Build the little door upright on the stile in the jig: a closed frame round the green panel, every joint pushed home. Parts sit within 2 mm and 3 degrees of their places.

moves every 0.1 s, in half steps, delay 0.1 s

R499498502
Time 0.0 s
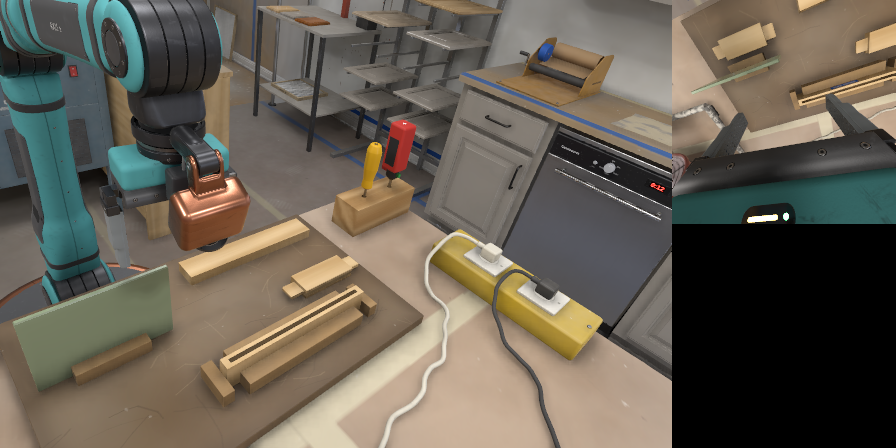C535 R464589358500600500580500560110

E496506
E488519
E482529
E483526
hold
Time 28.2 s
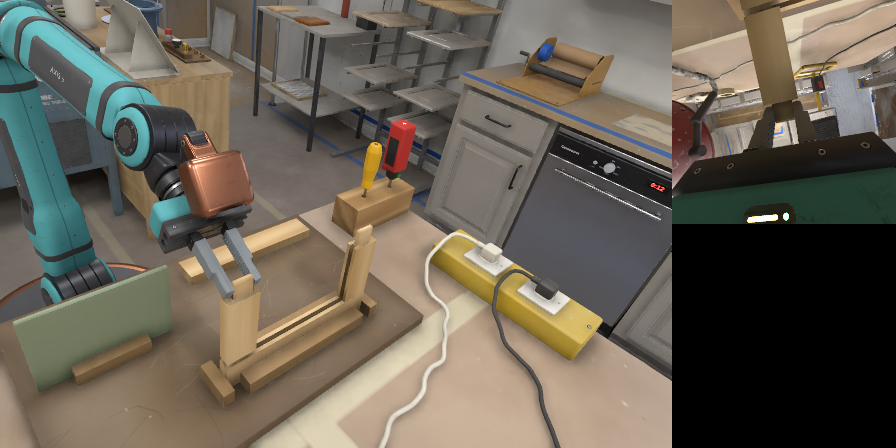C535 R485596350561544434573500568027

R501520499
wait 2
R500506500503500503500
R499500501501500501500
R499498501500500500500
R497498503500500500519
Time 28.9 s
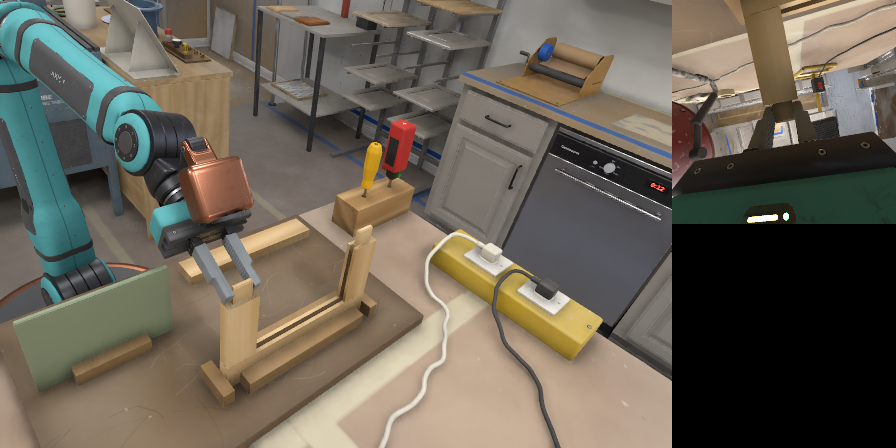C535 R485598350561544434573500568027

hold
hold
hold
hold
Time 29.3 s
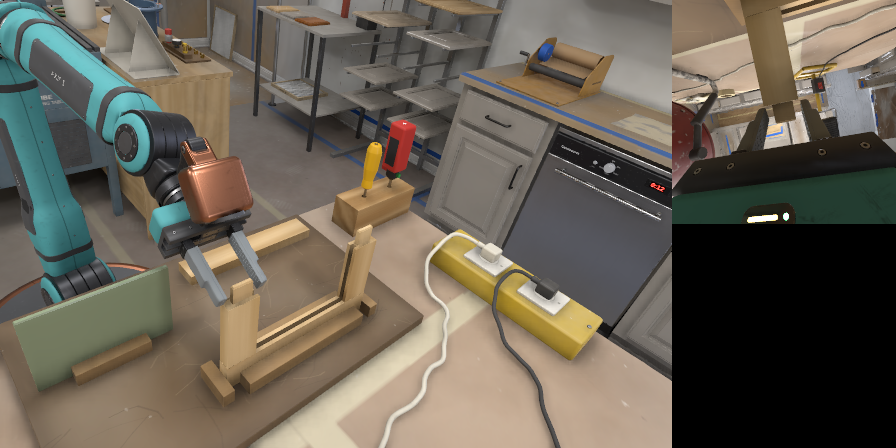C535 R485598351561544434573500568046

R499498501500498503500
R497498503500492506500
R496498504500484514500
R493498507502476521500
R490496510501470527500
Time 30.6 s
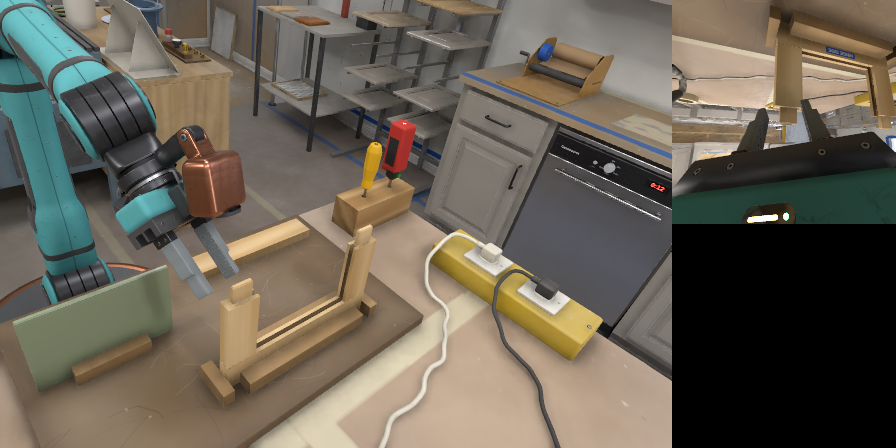C535 R477598353563568462534520592046

R447502504502464533500
R445502503504464532500
R446502503501464532500
R444502502501464532500
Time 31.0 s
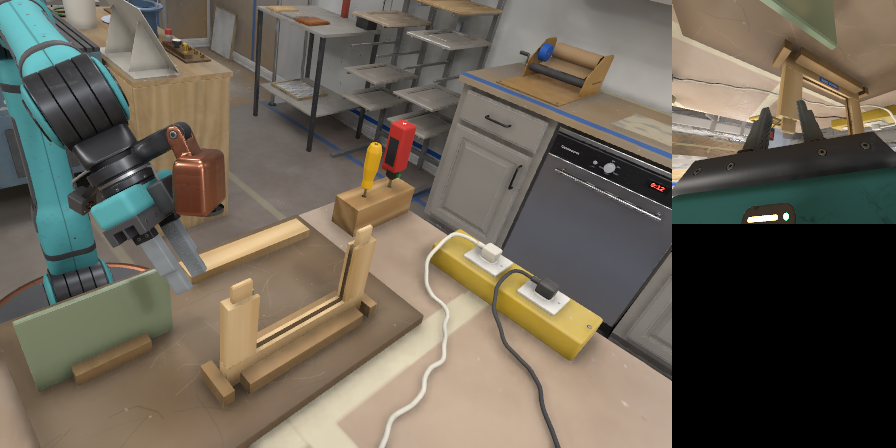C535 R468598354555579475510523597036

R444502502501466532500
R444504501501466532500
R446504501501466532500
R445506502501464533500
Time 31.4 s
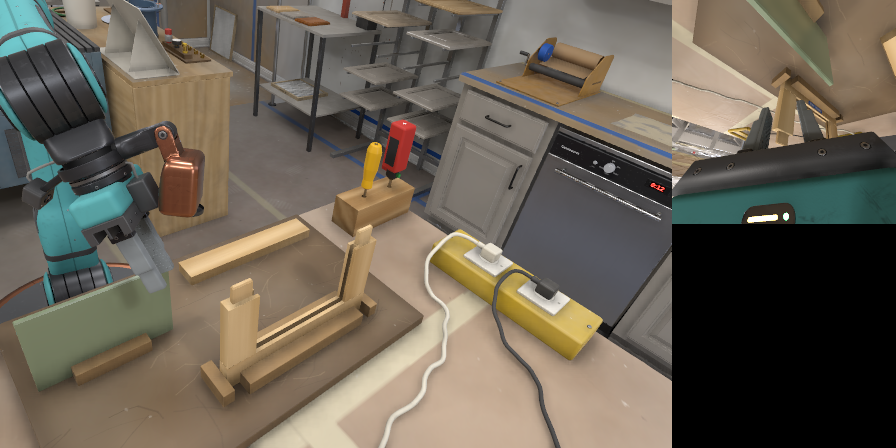C535 R459599354544589486486522596036

R444506503501464533500
R446508502501464534500
R447508501502466532500
R452508500502466533500
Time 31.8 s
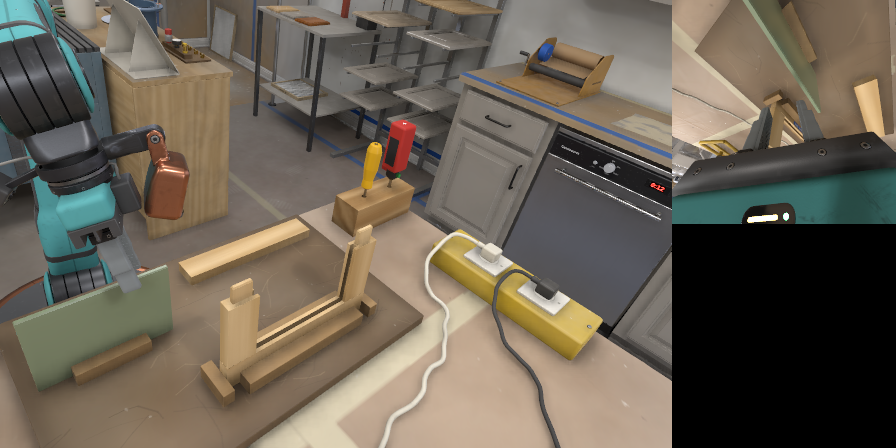C535 R450601354529595494462517591036

R458508500502466532500
R465508501501466532500
R471506501501468529500
R477504501501474523500
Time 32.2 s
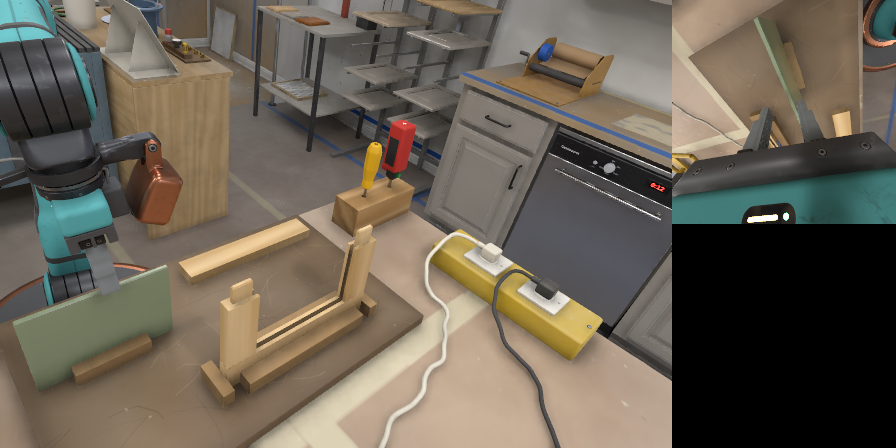C535 R443602354512599499443508582036

R485500503500482516500
R492500501499490510500
hold
hold
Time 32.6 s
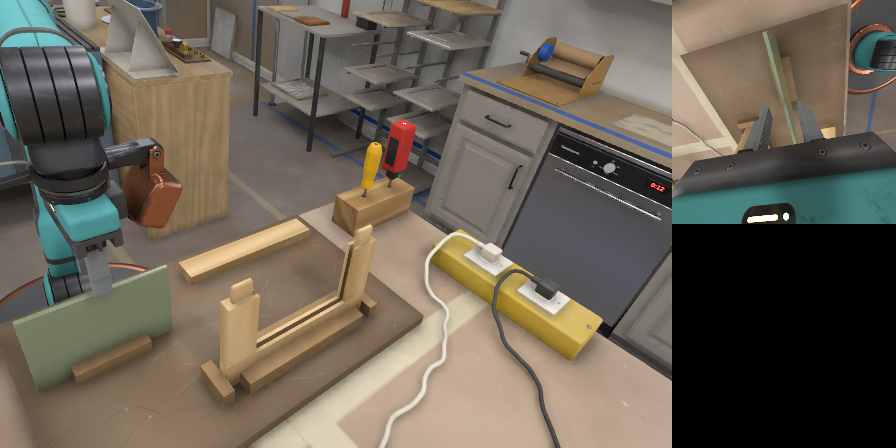C535 R440603354501600500432501574036

R499498501
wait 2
R500516503
R500534503
R500546503
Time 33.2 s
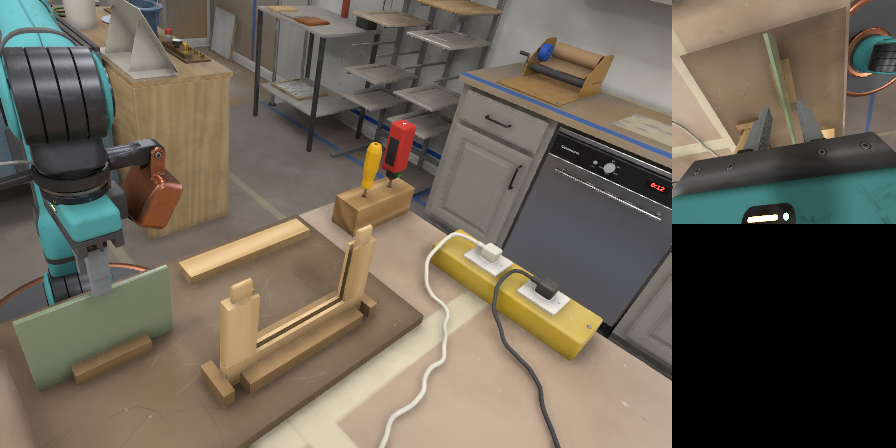C535 R440603354500600500432500573036

R497544503
R497532503
R497520503
R499508501
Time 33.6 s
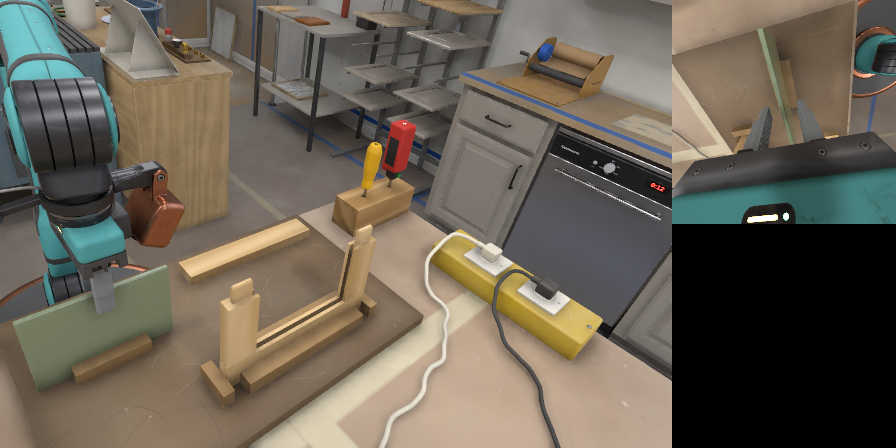C535 R440611354500600500432500573036

hold
hold
R499498501500500500464
hold
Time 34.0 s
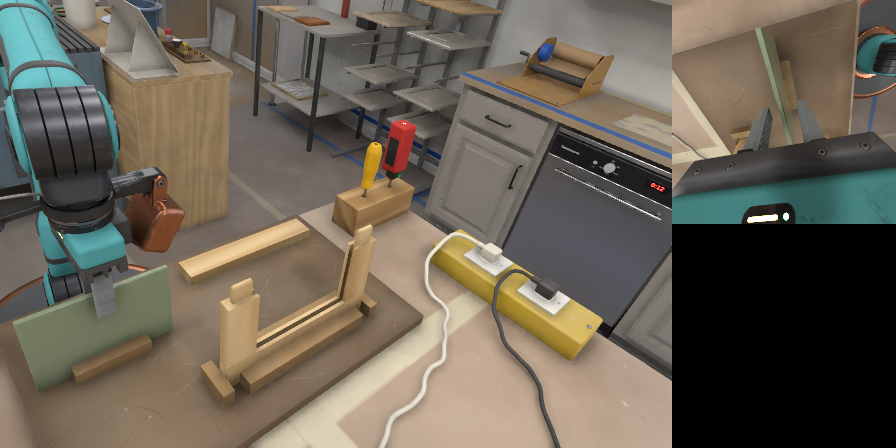C535 R440612354500600500432500573036

hold
hold
hold
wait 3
R499480501
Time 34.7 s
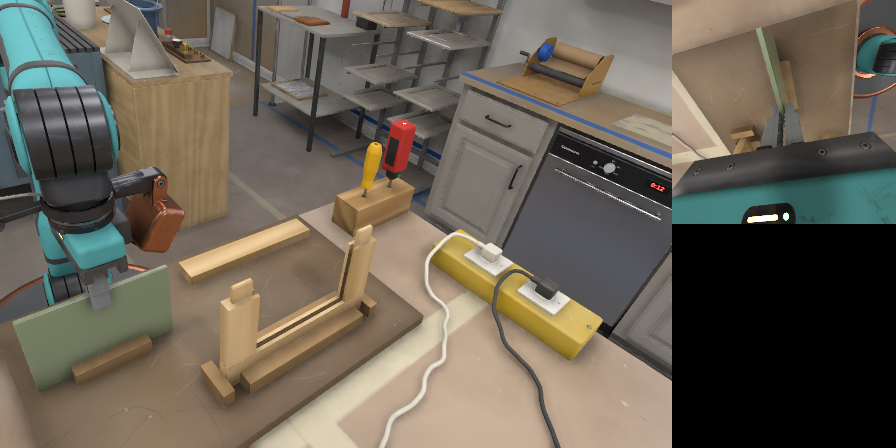C535 R440612354500600500432500573005

R500460503
R509432505
R523416508
R553412514
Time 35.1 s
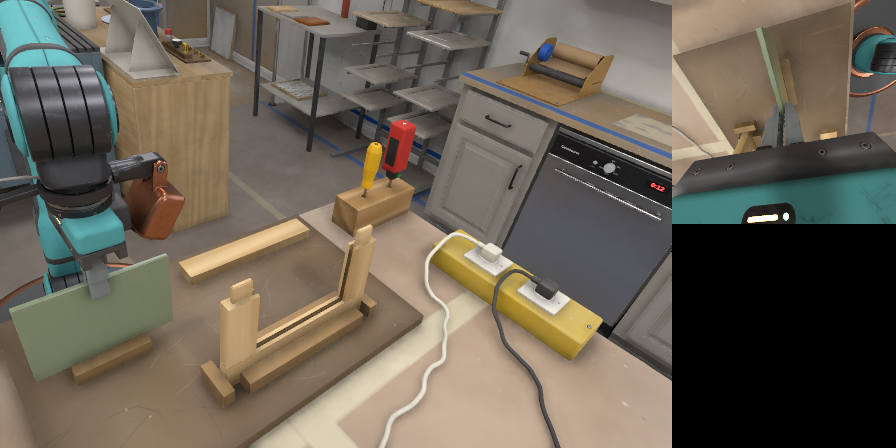C535 R440606354500600500432500573005

R584416521
R606422527
R616422531
R614424532500500497500
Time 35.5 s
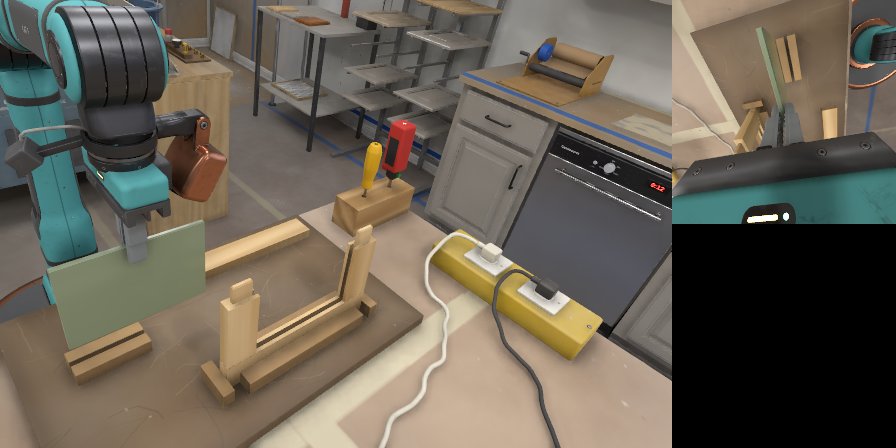C535 R454592357499600499432500573005

R614422532
R614424530
R614424529
R616424531
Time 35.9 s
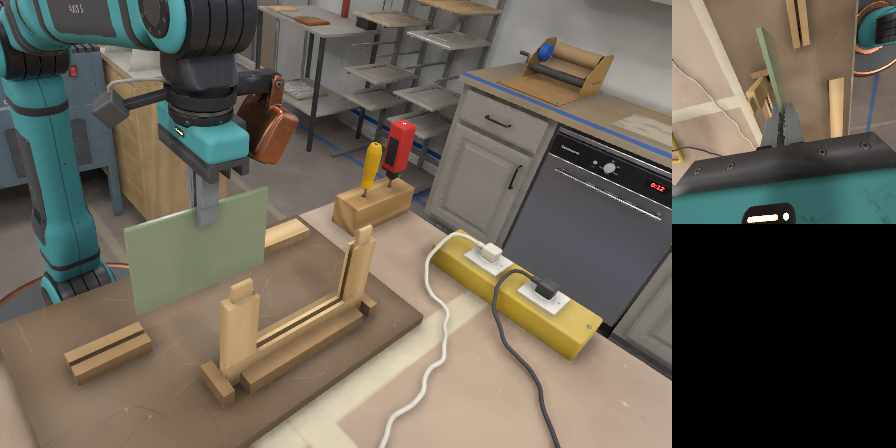C535 R473579362500600499432501573005

R616426531499500499500
R616436531
R612450530
R589468525
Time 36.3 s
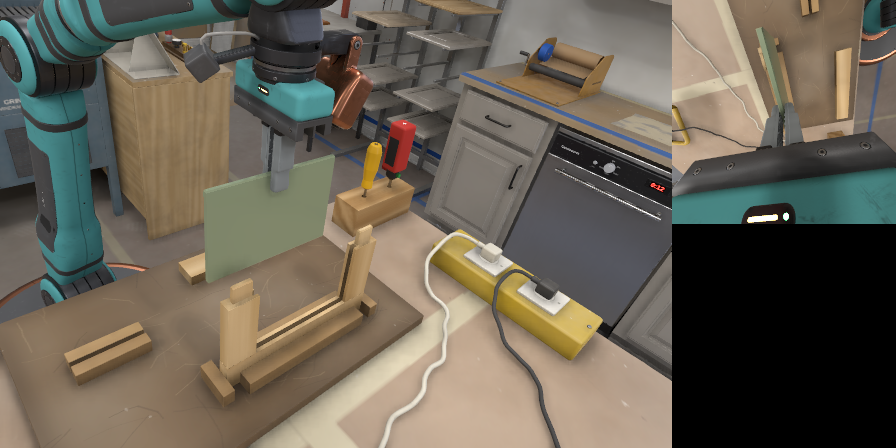C535 R493568367501600499432501573005

R560484517
R527494509
hold
hold
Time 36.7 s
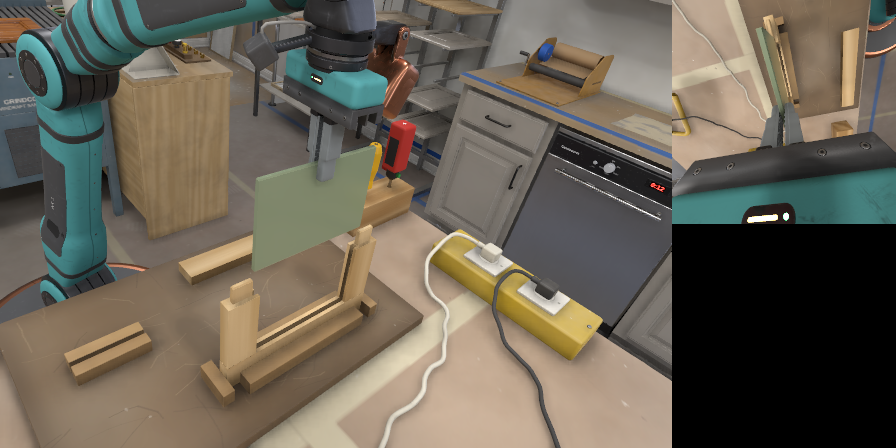C535 R504565370501600499432502573005

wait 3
R496496499
hold
R496496499
hold
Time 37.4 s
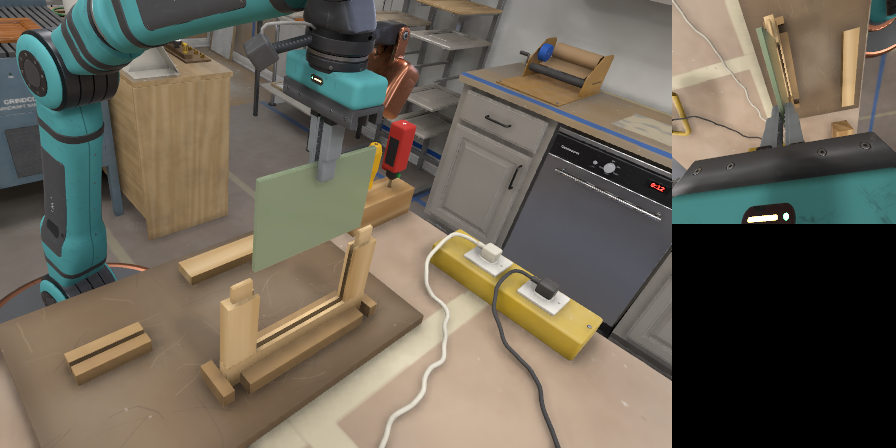C535 R504565370501600499432502573005

hold
R497504500
R497510500
R497522500
R497528500501500501500
R499534499
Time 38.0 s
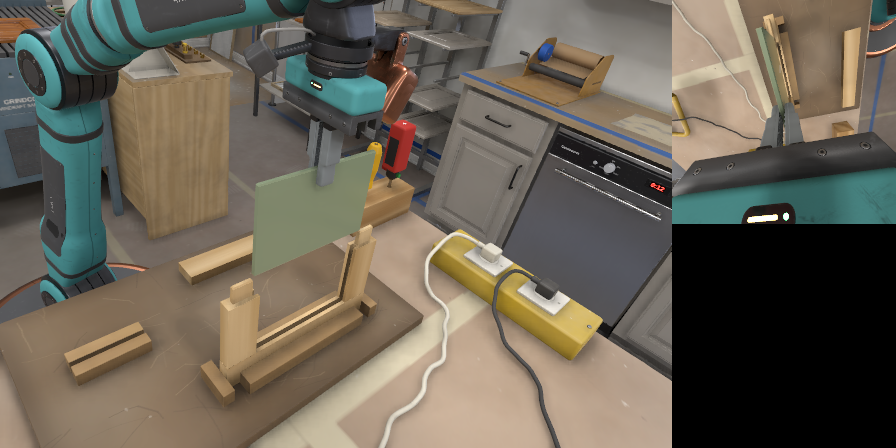C535 R504567369501600499432501573005

R499534499
R497528500
R497520500
R497518500
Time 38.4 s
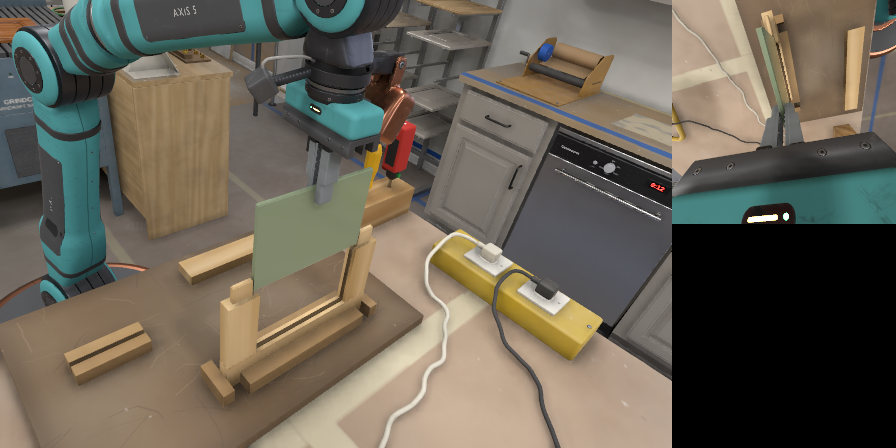C535 R504573369500600499432500573005

R499518499
R499514499
hold
R499506501
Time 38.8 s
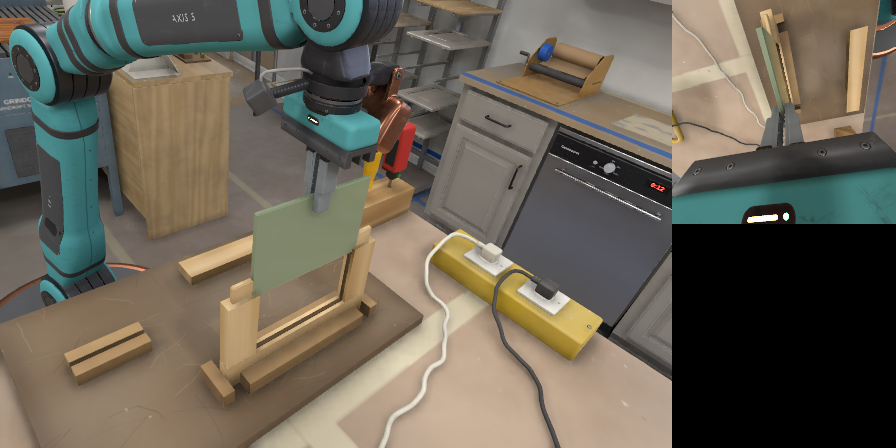C535 R504576369500600499432500573005

hold
hold
hold
R500524500
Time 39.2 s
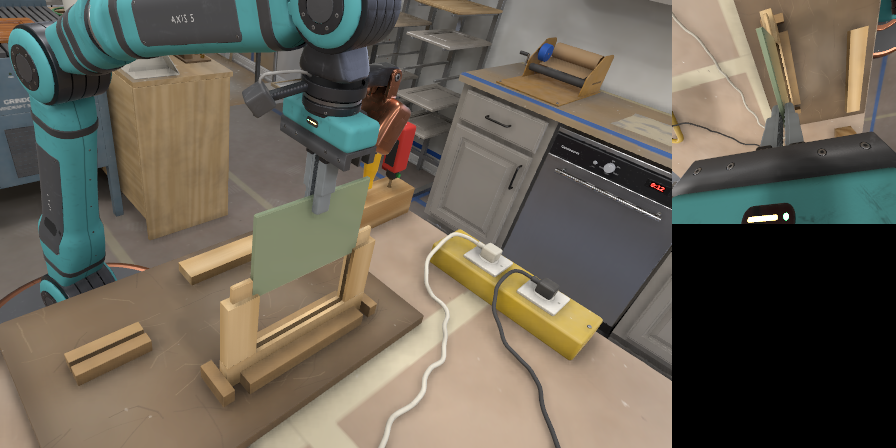C535 R504576369500600499432501573005

R500548503
R500576503
R500590503
R500594503
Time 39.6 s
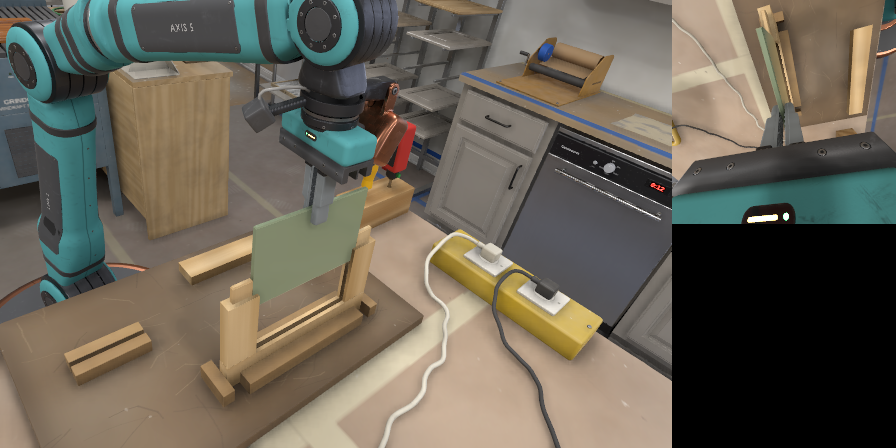C535 R504582369500600499432501573005

R500586503
R500568503501500501500
R500550503
R500530503
